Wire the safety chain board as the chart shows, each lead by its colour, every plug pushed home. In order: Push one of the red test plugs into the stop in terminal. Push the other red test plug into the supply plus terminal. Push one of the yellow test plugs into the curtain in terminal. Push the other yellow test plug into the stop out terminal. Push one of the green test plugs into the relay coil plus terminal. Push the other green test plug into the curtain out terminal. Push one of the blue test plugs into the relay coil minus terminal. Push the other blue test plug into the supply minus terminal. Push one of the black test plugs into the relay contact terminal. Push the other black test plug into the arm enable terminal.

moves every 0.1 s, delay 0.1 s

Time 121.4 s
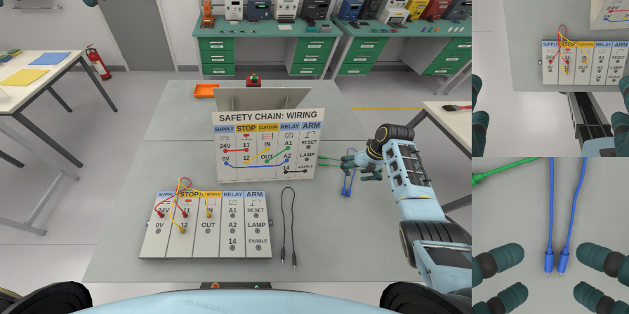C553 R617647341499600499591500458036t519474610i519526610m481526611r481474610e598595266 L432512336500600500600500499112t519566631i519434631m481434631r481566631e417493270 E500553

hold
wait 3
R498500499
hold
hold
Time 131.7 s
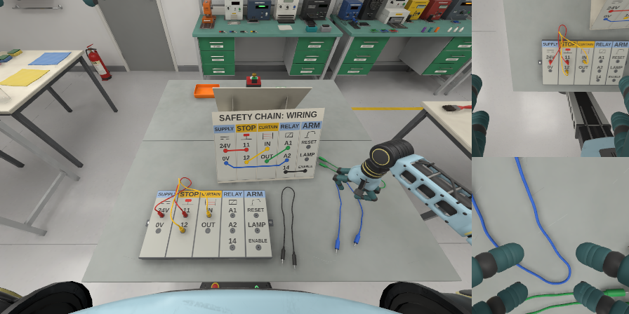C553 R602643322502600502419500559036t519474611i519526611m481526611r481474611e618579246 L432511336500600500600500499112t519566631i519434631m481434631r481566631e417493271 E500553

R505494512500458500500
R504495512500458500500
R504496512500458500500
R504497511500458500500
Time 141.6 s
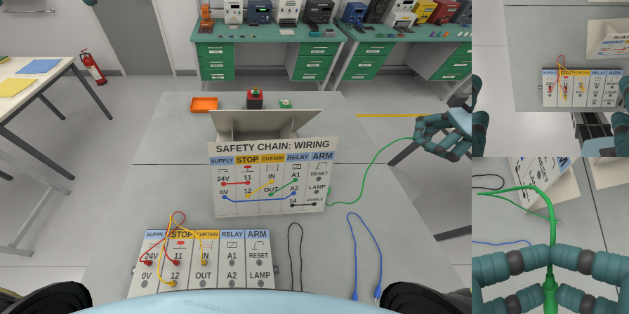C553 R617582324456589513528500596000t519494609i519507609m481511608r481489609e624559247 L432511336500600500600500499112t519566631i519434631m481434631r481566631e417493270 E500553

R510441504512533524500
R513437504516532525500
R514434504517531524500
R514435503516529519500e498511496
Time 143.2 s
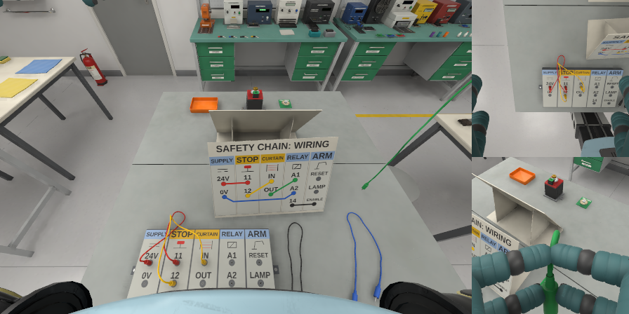C553 R626540329450555567580501559000t519494608i519507609m481511608r481488609e625561243 L432511336500600500600500499112t519566631i519434631m481434631r481566631e417493271 E500553

hold
hold
hold
hold
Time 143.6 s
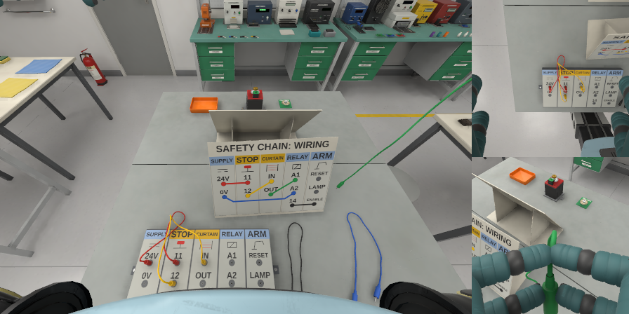C553 R626540328450555567580501559000t519494608i519507609m481511608r481488609e625561242 L432511336500600500600500499112t519566631i519434631m481434631r481566631e417493271 E500553

hold
hold
hold
hold
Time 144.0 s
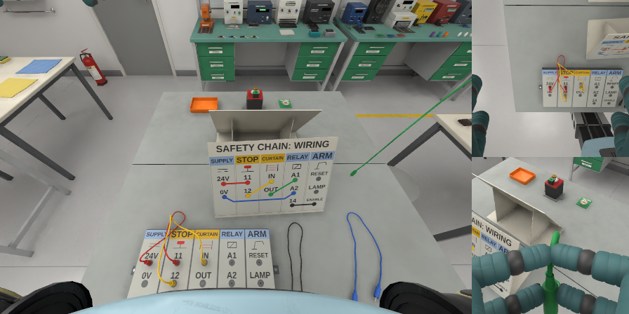C553 R626540328450555567580501559000t519494608i519507609m481511608r481488609e625561242 L432511336500600500600500499112t519566631i519434631m481434631r481566631e417493271 E500553

hold
hold
hold
hold
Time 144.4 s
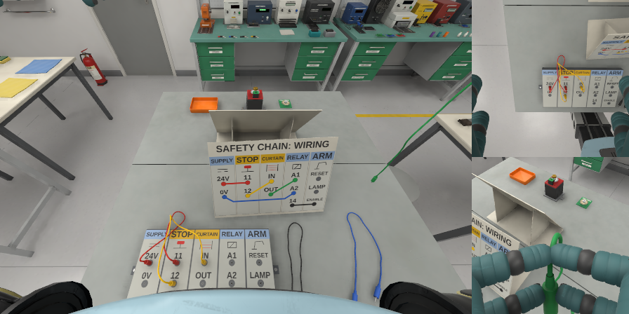C553 R626540328450555567580501559000t519494608i519507609m481511608r481488609e625561242 L432511336500600500600500499112t519566631i519434631m481434631r481566631e417493271 E500553

hold
hold
hold
hold
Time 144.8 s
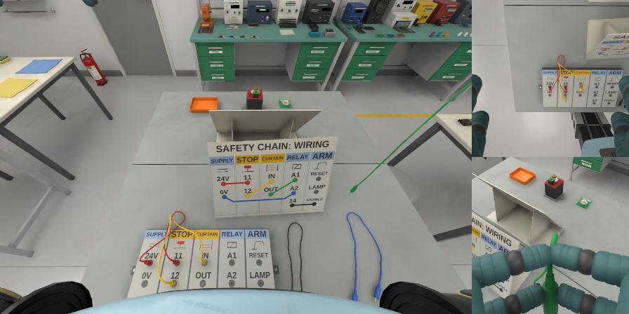C553 R626540328450555567580501559000t519494608i519507609m481511608r481488609e625561242 L432511336500600500600500499112t519566631i519434631m481434631r481566631e417493271 E500553

hold
hold
hold
hold
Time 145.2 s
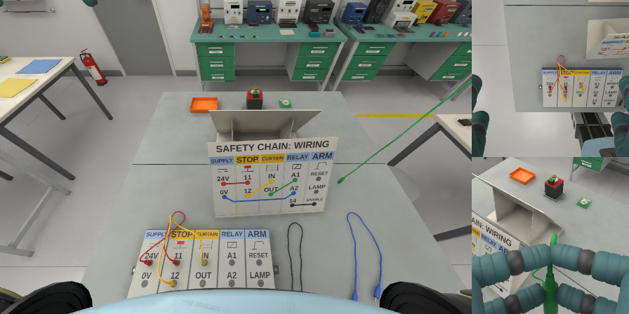C553 R626540328450555567580501559000t519494608i519507609m481511608r481488609e625561242 L432511336500600500600500499112t519566631i519434631m481434631r481566631e417493271 E500553

hold
hold
hold
hold
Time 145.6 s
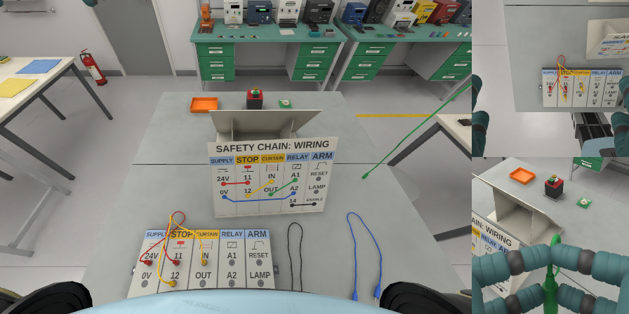C553 R626540328450555567580501559000t519494608i519507609m481511608r481488609e625561242 L432511336500600500600500499112t519566631i519434631m481434631r481566631e417493271 E500553

hold
hold
hold
hold
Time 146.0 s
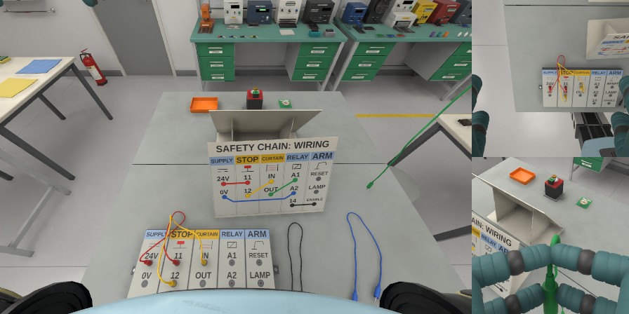C553 R626540328450555567580501559000t519494608i519507609m481511608r481488609e625561242 L432511336500600500600500499112t519566631i519434631m481434631r481566631e417493271 E500553

hold
hold
hold
hold
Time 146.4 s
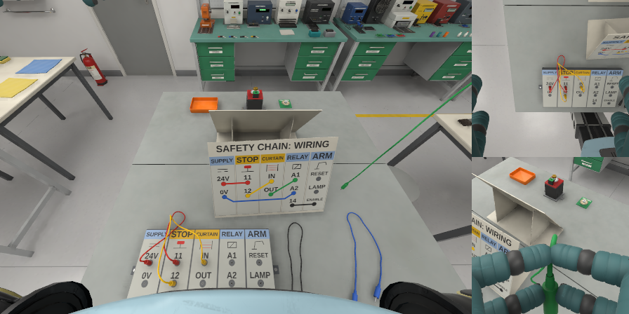C553 R626540328450555567580501559000t519494608i519507609m481511608r481488609e625561242 L432511336500600500600500499112t519566631i519434631m481434631r481566631e417493271 E500553

hold
hold
hold
hold
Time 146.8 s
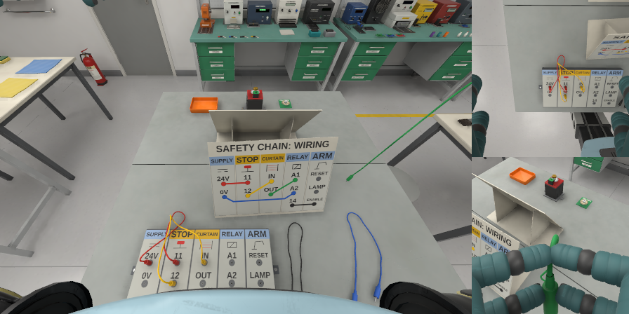C553 R626540328450555567580501559000t519494608i519507609m481511608r481488609e625561242 L432511336500600500600500499112t519566631i519434631m481434631r481566631e417493271 E500553

hold
B498501500
B491504500
B481508500
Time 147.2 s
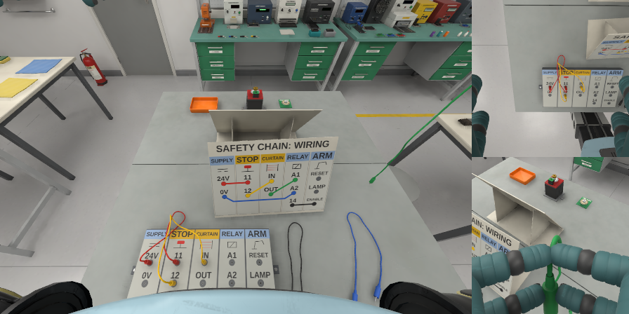C553 R626540328450555567580501559000t519495608i519507609m481511608r481488609e625561242 L432511336500600500600500499112t519566631i519434631m481434631r481566631e417493270 E500553

B470513500
B459518500
B451522500
R496498495 B446524500
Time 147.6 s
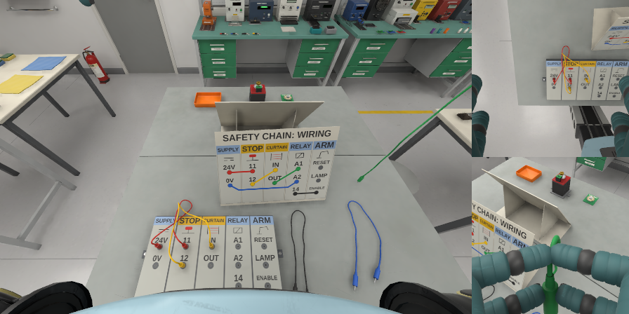C553 R625540327450555567580501559000t519495608i519507609m481511608r481488609e625561244 L431511335500600500600500499112t519566631i519434631m481434631r481566631e416493271 E500553

B443525501
B442525501
B444524500
B449522500
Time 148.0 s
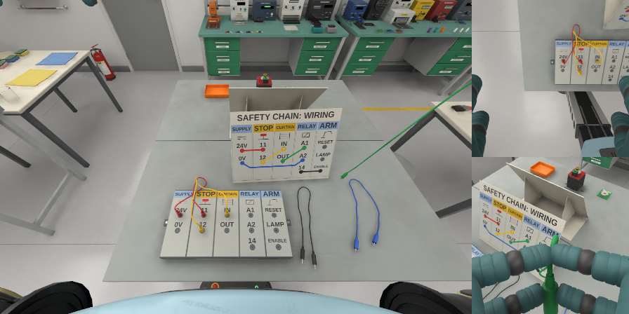C553 R626540328450555567580501559000t519495608i519507609m481511608r481488609e626561246 L432511336500600500600500499112t519566631i519434631m481434631r481566631e418493274 E500553

B455520500
B463516500
B473512500
B485507500
